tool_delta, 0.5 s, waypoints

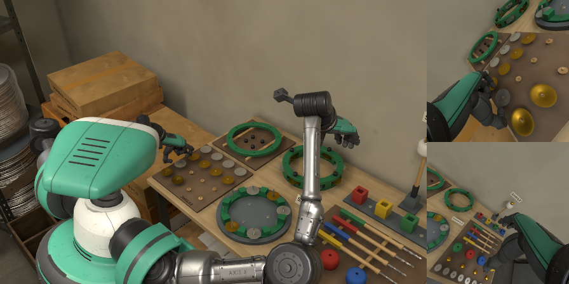R 240 690 856, 0 100 0, 73 0 68, 96, tips 15 -12 123, 21 106 124, 4 106 125, -13 107 122, -28 104 102. L -201 1072 1320, 0 100 2, -92 0 -39, 32, tips 15 -14 108, 16 -79 109, 6 -43 74, -10 -40 66, -21 -39 59. Base. Camera 1107, -4 60 80, 100 6 0

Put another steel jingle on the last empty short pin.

R500500500 L501499521500500500501t500500500i500500500m500500500r500500500l500500500
